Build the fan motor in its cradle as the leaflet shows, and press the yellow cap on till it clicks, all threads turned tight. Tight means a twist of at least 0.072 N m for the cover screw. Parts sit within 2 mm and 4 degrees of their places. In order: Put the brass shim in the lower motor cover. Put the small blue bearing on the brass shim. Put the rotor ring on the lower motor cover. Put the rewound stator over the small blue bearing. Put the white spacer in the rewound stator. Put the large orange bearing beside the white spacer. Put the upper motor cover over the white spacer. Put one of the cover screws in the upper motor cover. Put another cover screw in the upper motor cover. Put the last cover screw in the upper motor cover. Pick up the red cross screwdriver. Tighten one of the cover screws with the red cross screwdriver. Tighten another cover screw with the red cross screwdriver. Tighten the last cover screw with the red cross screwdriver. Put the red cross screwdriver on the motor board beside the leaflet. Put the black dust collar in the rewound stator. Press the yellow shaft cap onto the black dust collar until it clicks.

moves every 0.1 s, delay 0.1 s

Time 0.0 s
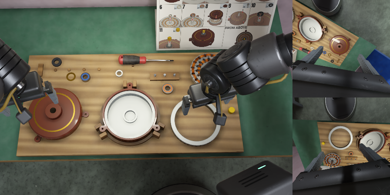C568 R539714330500600500404500473110e591607330 L425694322500600500404500473110e413616261

hold
L500500499
L502501497499500499500
L505501494498501497500
L507502490497501495500
L509503484496502493500e496501492
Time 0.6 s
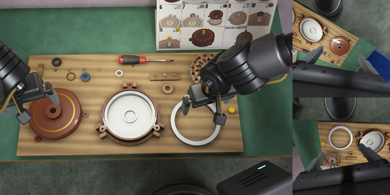C568 R538714330500600500404500472110e591607331 L426694321502600499404501473110e412616261

L509503477495502491500e494500486
L503501474496501491500e492500480
L494499474498499493500e490502474
L486498476500498495500e491502471
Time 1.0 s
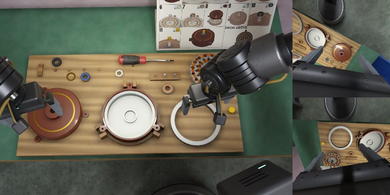C568 R539714330500600500404500472110e591607331 L429695313512599493404510475110e410617256

L481498477502498496500e491503468
L478499478504497497500e490504465
L478501477504497497500e489507464
L478503475504497497500e489510463
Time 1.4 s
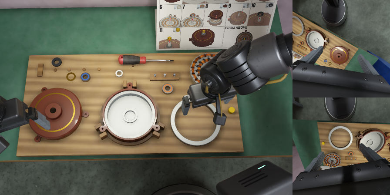C568 R538714330500600500404500472110e591607331 L422695304519598496406517472110e406618243

L479506473505498496500e489514461
L482509474506498495500e489517460
L486513474506499493500e489522461
L490516475506500492500e489526464
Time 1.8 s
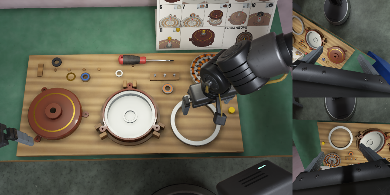C568 R538714330500600500404500472110e591607331 L414697294525597504408525470110e401624227

L495520478506502492500e488530466
L500523481507503491500e488534470
L505526485507505490500e488538473
L510527489508507489500e488542479
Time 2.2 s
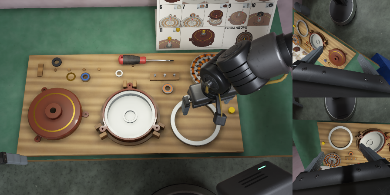C568 R538714330500600500404500472110e591607331 L411703285535593512411537474110e396636212

L516528493508509490500
L520529499509510490500e489544492
L521529504509510492500e489546497
L522528509510511493500e490546503
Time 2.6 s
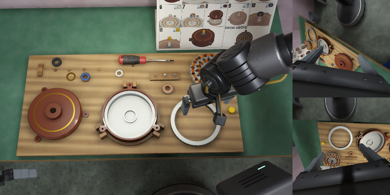C568 R538714330500600500404500472110e591607331 L416715281550585518415552488110e391654205

L524526514510513495500e490543512
L526525518510514496500e490540519
L528523520510515498500
L530520521510517499500e493532528
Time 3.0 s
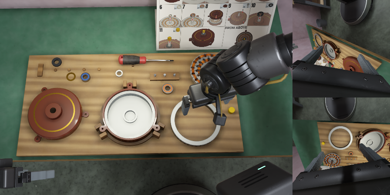C568 R538714330500600500404500472110e591607331 L426727286561576519421560513110e387671210

L532517521510518501500e493526534
L532514522510519502500e494518539
L531511521509519503500e497512541
L530509520509520505500e499506543
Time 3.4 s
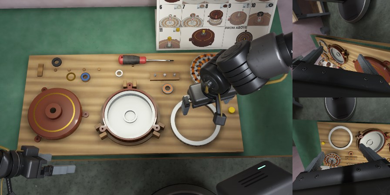C568 R538714330500600500404500472110e591607331 L439735295566574514428556540110e385682223

L528507518509520506500e500499543
L524505516509521508500e501494545
L520504514508520509500e503490543
L516503513508520510500e506483540
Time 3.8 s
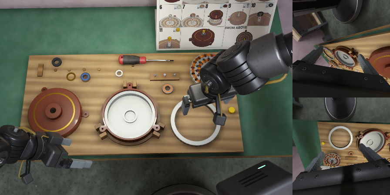C568 R538714330500600500404500472110e591607331 L450738303562578505439544566110e385683241

L512502512508519511500e508478537
L507500510507518512500e508473534
L503499508506517513500e510472532
L499498508506516513500e511470528
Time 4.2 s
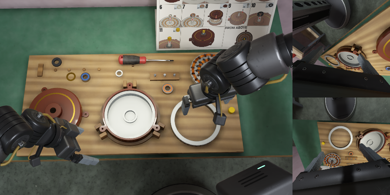C568 R538714330500600500404500472110e591607330 L455739308550587498455528585110e387675256

L496497508505514513500e512470525
L492496507505513513500e512470520
L490495506504512513500e513469518
L488494505504511513500e513470515
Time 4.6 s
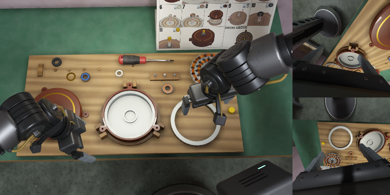C568 R538714330500600500404500472110e591607330 L453738311533594496470514594110e392663266

L487494505503510513500e513470513
L487493504503508511500e512472508
L487493504502507510500e511475507
L487492503502506509500e510479505
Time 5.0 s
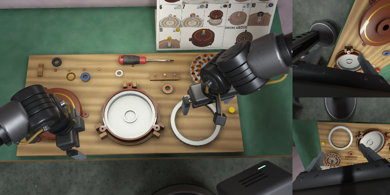C568 R539714330500600500404500472110e591607331 L448735313516599498482505598110e397651271

L488493503502505508500e509481503
L490494502502504507500e508484502
L492495502501503506500e507488503
L494496501500502505500e505491503
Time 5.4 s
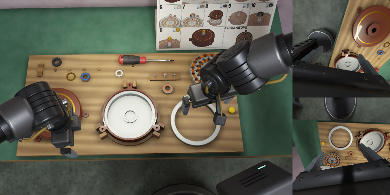C568 R538714330500600500404500472110e591607331 L443733314505600500489501599110e400643272

L496497501e503495501
L498499500500501501500e501498500
hold
hold
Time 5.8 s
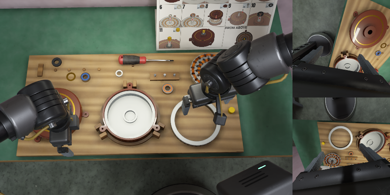C568 R539714330500600500404500472110e591607330 L442731314500600500491500600110e402641273

hold
L501497500
L500493500
L500488500
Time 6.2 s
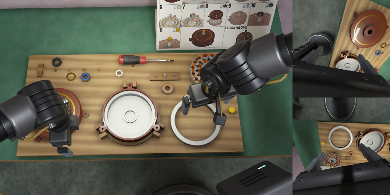C568 R538714330500600500404500472110e591607330 L442731314500600500491500600110e402640273

L500486500
L500487499
L500490500
hold
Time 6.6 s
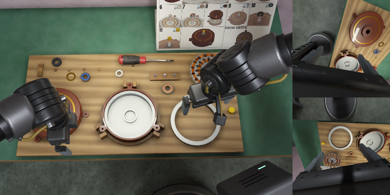C568 R538714330500600500404500472110e591607330 L441726314500600500491500600110e402638271

hold
L500500500
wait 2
R500502500 L500502500
R500508500e500508500 L500508500e501507499
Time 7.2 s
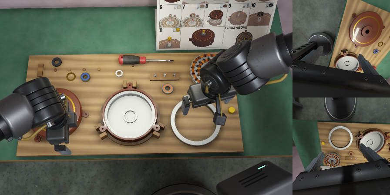C568 R538714330500600500404500472110e591607330 L441725314500600500491500600110e402637271

R500517500e500517500 L500517500e501516499
R501524500e500524501 L500524500e500523500
R500527500e498525503 L500528500e499526502
R500526500e498524502 L501526500e499524501
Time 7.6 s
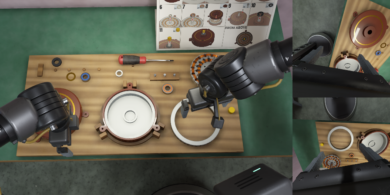C568 R539722330500600500404500472110e591613331 L441733314500600500491500600110e402643271

R500523500e499522500 L501522500e500522500
R500518500e502520497 L500517500e501519498
R501509499e504513496 L500509499e501512497
hold
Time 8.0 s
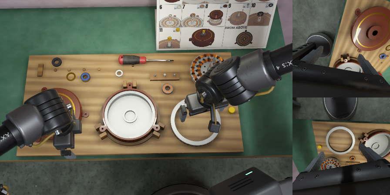C568 R538731330500600500404500472110e590622331 L441741314500600500491500600110e402652271

hold
R500500500
hold
hold
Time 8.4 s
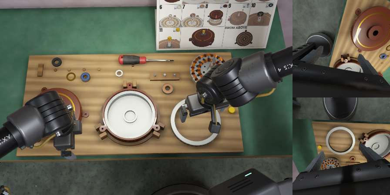C568 R539730330500600500404500472110e591623330 L442741314500600500491500600110e403653271

L499501506500502500460
L498502514500505500460
L495505527500511500460
L493508539500516500500
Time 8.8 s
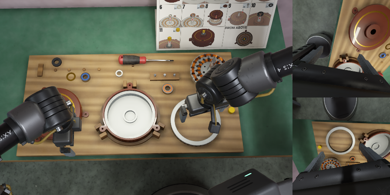C568 R539730329500600500404500472110e591623330 L441742318500600500496500600103e403653272

L490510549500520500460
L489510556501522500465e522504535
L488511559501523500500
L489511560501524501500
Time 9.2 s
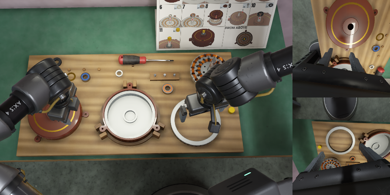C568 R538731330500600500404500472110e591623330 L437746338501600499524501597047e409656284

L489511559501524501500
L489510559501524500500
L488511557501523500500e538523541
L489513554501521500500e541531541
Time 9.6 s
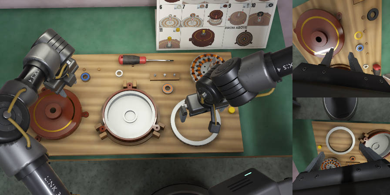C568 R539731330500600500404500472110e591623330 L432750362501600499555501584047e423660301

L492515543501517501500e538530534
R500500500 L494515531501513501500e533528527
L497512517501507501500e518522515
L499509507501503500500e507514507
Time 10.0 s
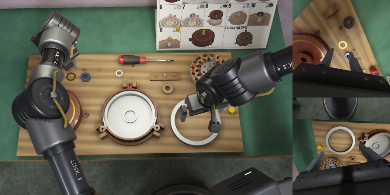C568 R539731330500600500404500472110e591623330 L429756377500600499572500570047e438672315

Le501506502
hold
L500500500
hold
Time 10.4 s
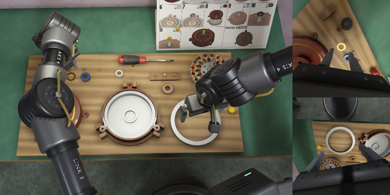C568 R538731330500600500404500472110e591623331 L429758378500600500573500569047e440676317

L500500500
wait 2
L500505500
L500510500
L499517501
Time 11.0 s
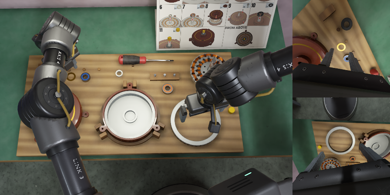C568 R539731330500600500404500472110e591623331 L429758378500600500572500569047e440676317

L499520501
L499522501
L500518501
L500512500
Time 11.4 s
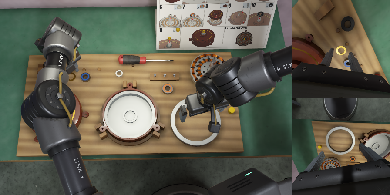C568 R539731330500600500404500472110e591623331 L428766379500600500572500569047e440681318

L500506500e500508501
Le500507501
hold
hold
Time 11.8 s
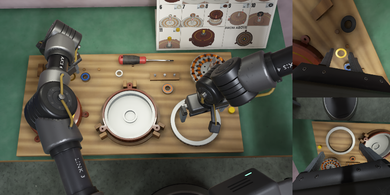C568 R539731330500600500404500472110e591623331 L428769379500600500572500569047e440685318

hold
L500502500500500500483
hold
hold
L500502500
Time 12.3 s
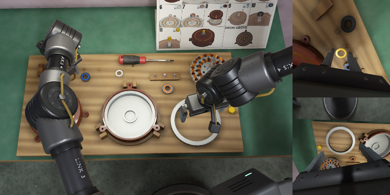C568 R539731330500600500404500472110e591624331 L428769379500600500573500569041e441685319

L500500500
L500497500500500500495
L502492499
L506485496
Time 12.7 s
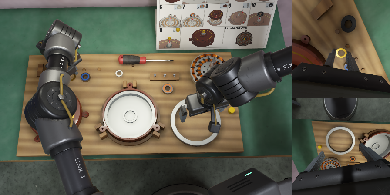C568 R539731330500600500404500472110e591624331 L428769379500600500573500569033e440684318

L513481490
L523481483
L534484476
L542486470e480478483
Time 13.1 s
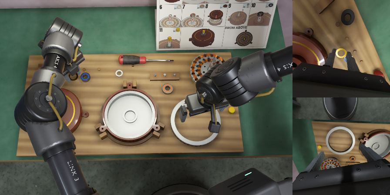C568 R539731330500600500404500472110e591624331 L432763376500600500573500569033e435678315

L547489467e487478486
L549490465e491482489
L550493465e496488494
L550495464e503485497
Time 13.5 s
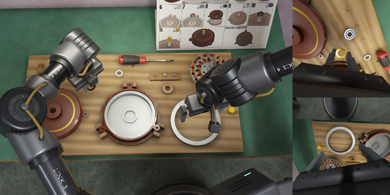C568 R539731330500600500404500472110e591624330 L451758363499600501573500569033e428669309

L550498464e509487501
L549499464e512491504
L545501468
L538503473
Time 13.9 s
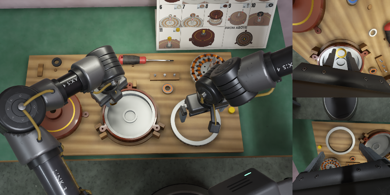C568 R539731330500600500404500472110e591624331 L471756349499600501573500569033e430665308

L527505481
L515505489
L507504495
hold
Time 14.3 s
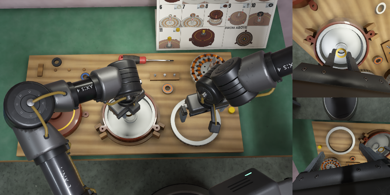C568 R539731330500600500404500472110e591624331 L483757340500600500573500569033e435665311

hold
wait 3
L500504500
L500509500
L500513501
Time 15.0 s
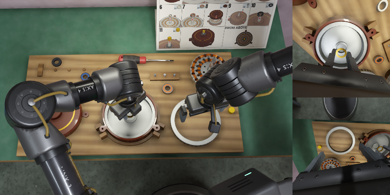C568 R539731330500600500404500472110e591624331 L483758340500600500573500569033e435666311

L500513501
L500512500
L500510500
L500507500
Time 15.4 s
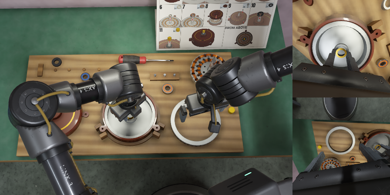C568 R539731330500600500404500472110e591624330 L483764340500600500573500569033e435669313

L500505500
L500503500
hold
hold
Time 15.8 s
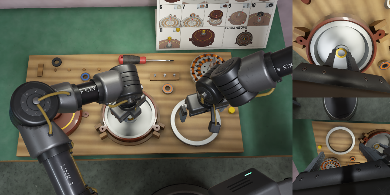C568 R539731330500600500404500472110e591624331 L483766340500600500573500569033e435671313

L500501500500500500510
hold
hold
hold
L501500500
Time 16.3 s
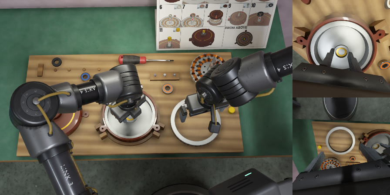C568 R539731330500600500404500472110e591624331 L483766340500600500573500569043e435671313

L501497500
L500491500
L499484501
L494480505500502500507
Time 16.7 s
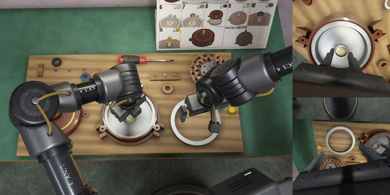C568 R539731330500600500404500472110e591624330 L483764340500600500573500569043e435670313

L487480511500505500500
L477484520500508500500
L468490528500511500500e494490493
L461493534500513500500
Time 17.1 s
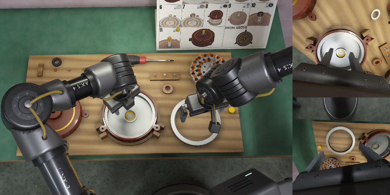C568 R539731330500600500404500472110e591624330 L477756346500600500578500563050e433665310

L458494537500514500500
L458495538500514500500
L457495538501515500500
L459497537501515501500
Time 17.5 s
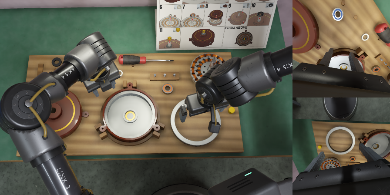C568 R539731330500600500404500472110e591623331 L460754361501600499589500546050e432664309

L460498535501514501500
L467501530500512501500
L474505524500509501500
L485508515501506500500
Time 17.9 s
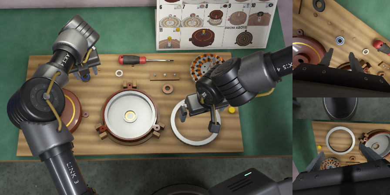C568 R538731330500600500404500472110e591623331 L445754374500600499596500529050e438666313

L493509506501503500500
L497506501
hold
L501501500
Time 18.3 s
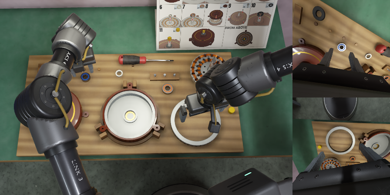C568 R538731330500600500404500472110e591623331 L442757377500600500597500525050e440669316

hold
hold
hold
L500504500
L500509501
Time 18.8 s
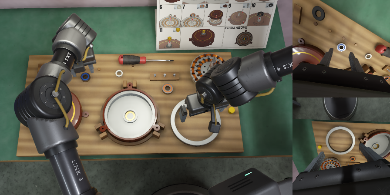C568 R539731330500600500404500472110e591623331 L442757377500600500597500526050e440670316

L501515502
L501519502
L500519501e499519504
L500516501
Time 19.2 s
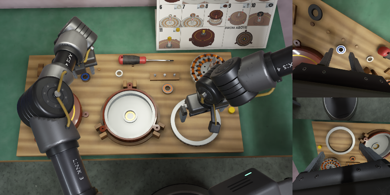C568 R539731330500600500404500472110e591623331 L442762377500600500597500526050e441673317

L500511500
L500506500
hold
hold
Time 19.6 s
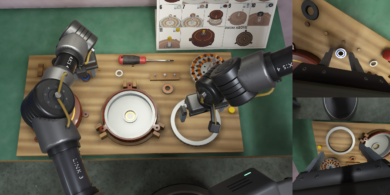C568 R538731330500600500404500472110e591624331 L442767378500600500597500526050e440678318

hold
L500500500500500500460
L500500500500500500460
L500500500500500500460
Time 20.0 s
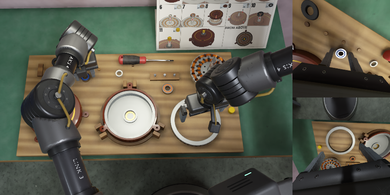C568 R539731330500600500404500472110e591624331 L442767378500600500597500526039e440678318

L500499500500500500466
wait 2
L500498500
L501495500
L502490498
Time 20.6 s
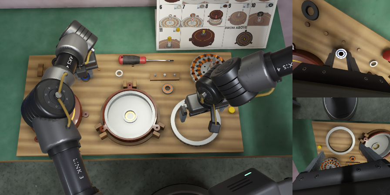C568 R539731330500600500404500472110e591624331 L442767378500600500597500526034e440678318

L505484495
L512480488
L521479481
L531482472
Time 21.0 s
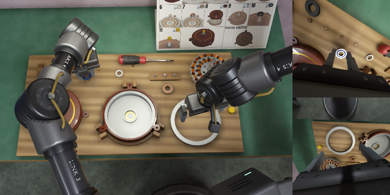C568 R539731330500600500404500472110e591624331 L446761375500600500597500526034e439674316

L538485465
L543489460
L545493459e494487492
L545496459e500489496
